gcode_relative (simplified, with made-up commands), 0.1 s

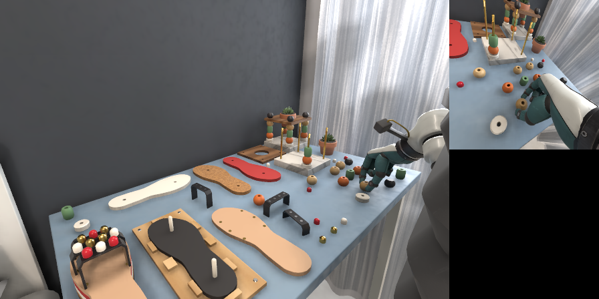R 297 -398 21, 24 20 -95, 64 -77 0, 15, tips 15 24 125, 15 64 126, 6 44 74, -10 40 66, -21 39 59. Base. Camera 133 293 346, 69 -64 -33, -69 -72 -4

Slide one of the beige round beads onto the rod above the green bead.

G91 G1 X-0.1 Y0.1 Z5.0 A0.0 B0.0 C0.0 S0.0
